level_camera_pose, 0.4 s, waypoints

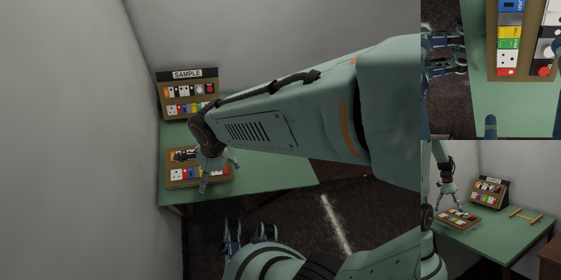R 5 511 185, 0 100 -1, 38 0 92, 142, tips 0 -82 147, 71 41 147, -71 41 147. Base. Camera 666, 0 87 50, 100 0 0
R501628296500600499538500592142t500500500i500500500m500500500 B500500500

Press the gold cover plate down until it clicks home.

done
